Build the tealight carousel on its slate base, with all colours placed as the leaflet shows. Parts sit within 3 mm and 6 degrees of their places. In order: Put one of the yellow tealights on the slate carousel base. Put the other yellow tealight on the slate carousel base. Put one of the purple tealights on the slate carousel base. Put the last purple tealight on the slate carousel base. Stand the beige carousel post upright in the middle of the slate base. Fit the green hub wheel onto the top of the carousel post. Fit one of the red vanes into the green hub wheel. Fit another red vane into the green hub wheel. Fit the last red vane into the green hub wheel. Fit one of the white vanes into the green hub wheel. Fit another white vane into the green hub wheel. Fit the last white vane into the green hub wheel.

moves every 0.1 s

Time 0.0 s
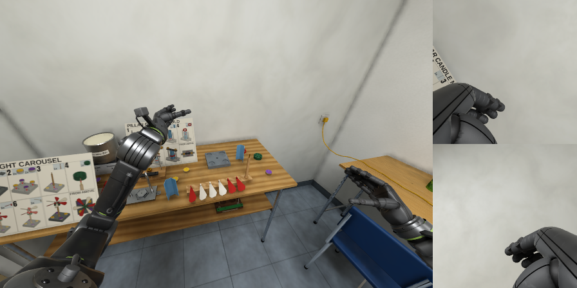C533 R590576316411490545545465582081t513490603i518589604m503590605r489590602l476588586e618589204 L467540362569483570569489429081t513510603i518411604m503411605r489410602l476412586e412606296 E523533

R499499499 L499499499
R499496499 L499496499
R499489499e500491501 L499489499e501490501
R500481499e500482501 L499481499e501482500
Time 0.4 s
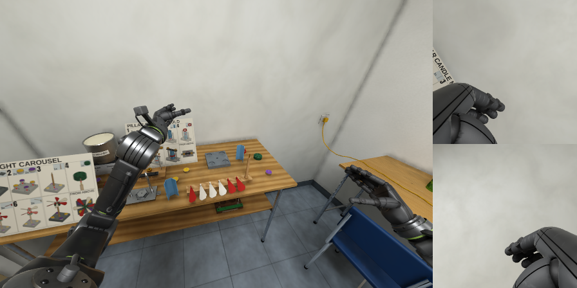C533 R590575316411490545545465582081t513490603i518589604m503590605r489590602l476588586e618590204 L467539362569483570569489429081t513510603i518411604m503411605r489410602l476412586e412606297 E523533

R500474499e500474501 L499474499e500474500
R499473498e500473501 L499473498e500473499
R499477498e500477501 L499478498e500477499
R499486499 L500487499e500486498
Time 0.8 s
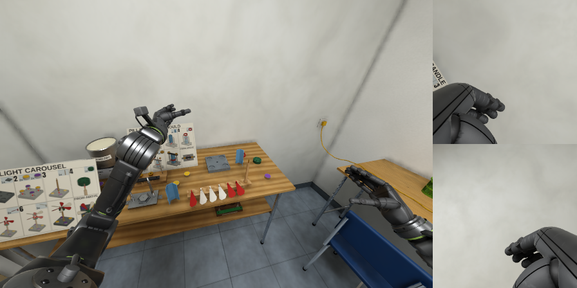C533 R590575316411490545545465582081t513490603i518589604m503590605r489590602l476588586e618590204 L467539362569483570569489429081t513510603i518411604m503411605r489410602l476412586e412606297 E523533

Le501495499
hold
hold
hold
hold
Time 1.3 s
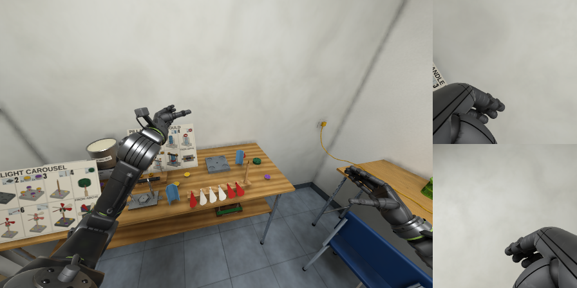C533 R590576316411490545545465582081t513490603i518589604m503590605r489590602l476588586e618589204 L467540362569483570569489429081t513510603i518411604m503411605r489410602l476412586e412606296 E523533

B502501503
B509503511
B519505522
B528508534
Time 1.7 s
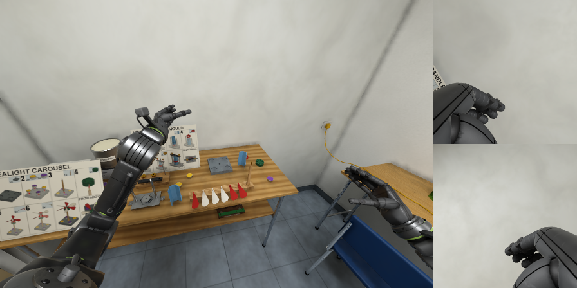C532 R590575316411490545545464582081t513490603i518589604m503590605r489590602l476588586e618589208 L467539363569483570569489429081t513510603i518411604m503411605r489410602l476412586e412606299 E523533

L499502505 B536512544
B544515553
B550517561
B554518567
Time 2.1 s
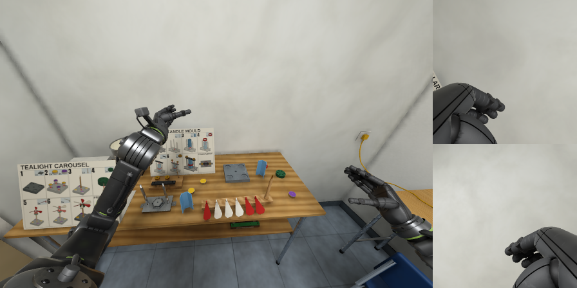C533 R590576316411490545545465582081t513490603i518589604m503590605r489590602l476588586e617589205 L467540363569483570569489429081t513510603i518411604m503411605r489410602l476412586e412606297 E523533

B557520571
B559521573
B559521573
B557520571
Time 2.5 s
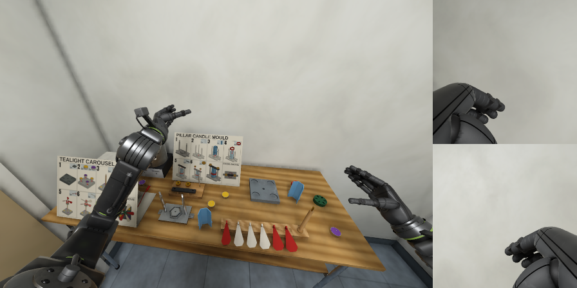C533 R590576316411490545545465582081t513490603i518589604m503590605r489590602l476588586e617589204 L467540362569483570569489429081t513510603i518411604m503411605r489410602l476412586e412606296 E523533

B553519567
B549517561
B543514553
B536511544
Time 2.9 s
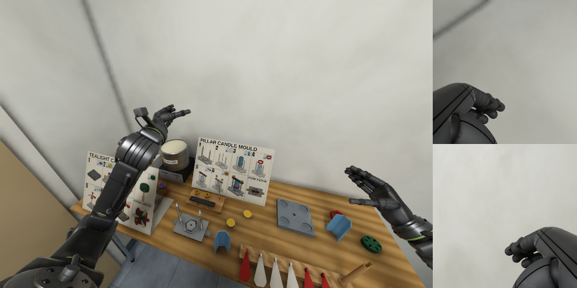C533 R590576315411490545545465582081t513490603i518589604m503590605r489590602l476588586e618589202 L466540362569483570569489429081t513510603i518411604m503411605r489410602l476412586e412605295 E523533

B528509534
B519506522
B509503511
hold
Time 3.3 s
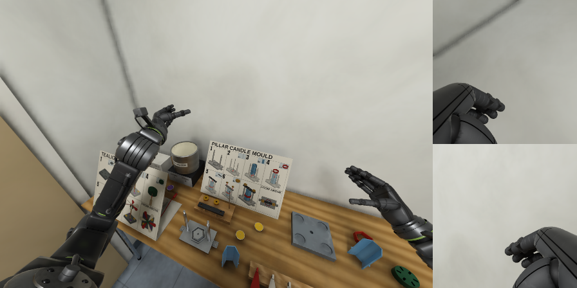C533 R590576315411491545545465582081t513490603i518589604m503590605r489590602l476588586e618589202 L466540362569483570569489429081t513510603i518411604m503411605r489410602l476412586e412605294 E523533

hold
hold
hold
hold
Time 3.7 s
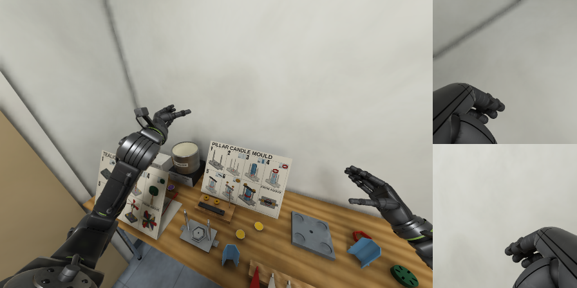C533 R590576316411490545545465582081t513490603i518589604m503590605r489590602l476588586e618589204 L467540362569483570569489429081t513510603i518411604m503411605r489410602l476412586e412606297 E523533

hold
hold
hold
hold
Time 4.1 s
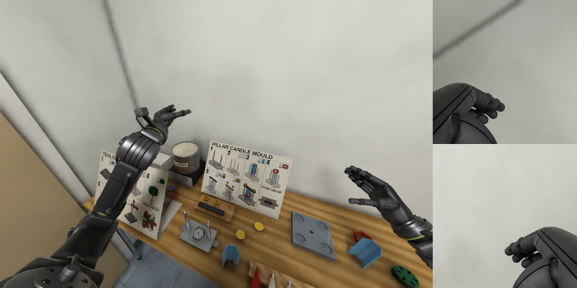C533 R590576316411490545545465582081t513490603i518589604m503590605r489590602l476588586e618589204 L467540362569483570569489429081t513510603i518411604m503411605r489410602l476412586e413606296 E523533

hold
hold
E495502
E475510
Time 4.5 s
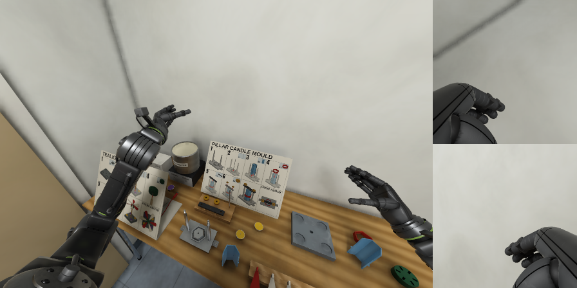C533 R590576316411490545545465582081t513490603i518589604m503590605r489590602l476588586e618589204 L466540362569483570569489429081t513510603i518411604m503411605r489410602l476412586e412606296 E523533

E444523
E409538
E381550
E366556
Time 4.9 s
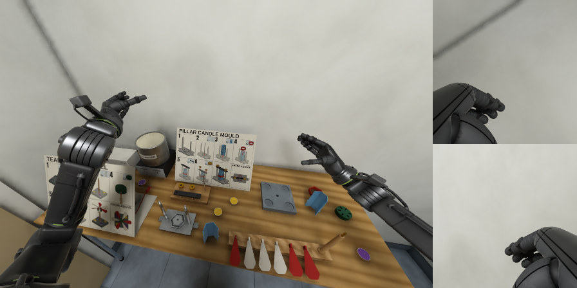C540 R559573340402490517519465592081t513490603i518589604m503590605r489590602l476588586e619586241 L428537348546483587587489452081t513510603i518411604m503411605r489410602l476412586e395603269 E506540

E367555
E384548
E416535
hold
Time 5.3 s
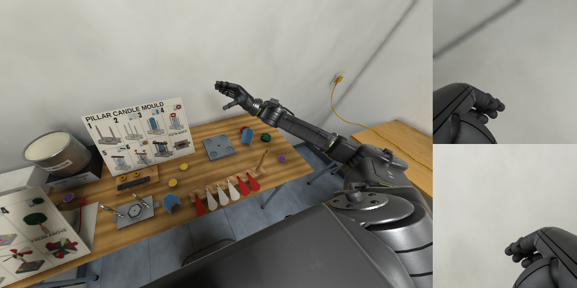C552 R497568358406490467472465589081t513490603i518589604m503590605r489590602l476588586e596581301 L377532302498483598599489500081t513510603i518411604m503411605r489410602l476412586e387598217 E477552

hold
hold
hold
hold
hold
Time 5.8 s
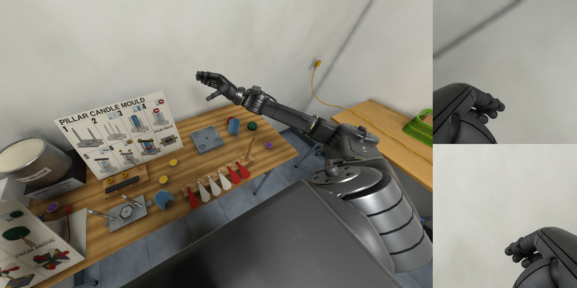C554 R487567358409490460466465587081t513490603i518589604m503590605r489590602l476588586e591581308 L372531293490483598599489508081t513510603i518411604m503411605r489410602l476412586e389597209 E473554

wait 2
Ri499500500m500490501r500495501l500499500
Ri497500500m500463490r500472498l501485506
Ri496500500m501450470r501448478l504459500
Ri496500500m502462462r502453460l506447479
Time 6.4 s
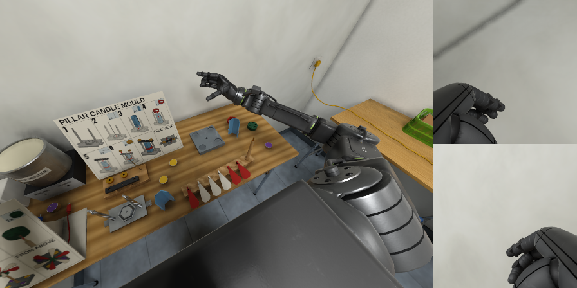C554 R487567358409490460466465587065t513490603i514589604m504545587r491548592l479559591e591581308 L372531293490483598599489508081t513510603i518411604m503411605r489410602l476412586e389597209 E473554

Rm502482470r501474458l504462462
Rm501496486r501493474l501485465
Rm500498494r500499493l500500483
Rm500500496r500500498l501500496
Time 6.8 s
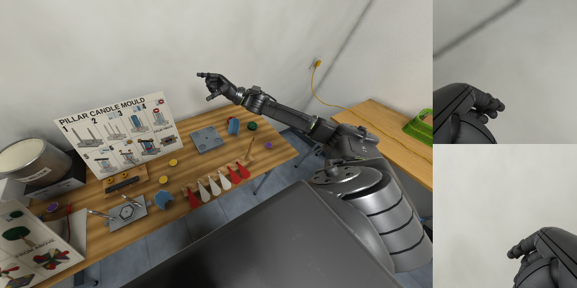C554 R487567358409490460466465587060t513489603i513588604m505537565r491534558l481532553e591581308 L372531293490483598599489508081t513510603i518411604m503411605r489410602l476412586e389597209 E473554

R500500497t500505501i500495501r500500498l501500497
R499503494t500510501i500489501
R495508487500501497500t500512501i500488501r500500498
R491516477499504493500t500512500i500492499
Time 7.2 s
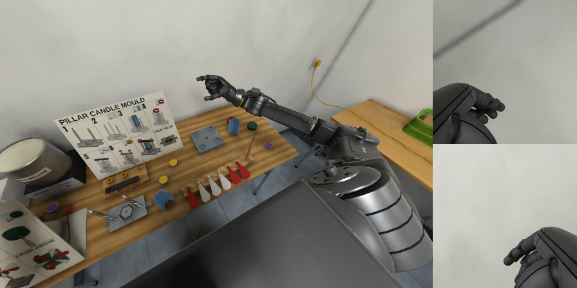C554 R486569356408492461466465587043t513500605i513575606m505537563r491534556l482533550e591581308 L372531293490483598599489508081t513510603i518411604m503411605r489410602l476412586e389597209 E473554

R487524468498506488500t500504501i500501500
R484529462497509483500t500509500i500495500m500500498r500500498l500501499
R482532461497510480500t500501500i500499500m500500499r500500499l500501500
R480533463497511478500t500505500i500494500
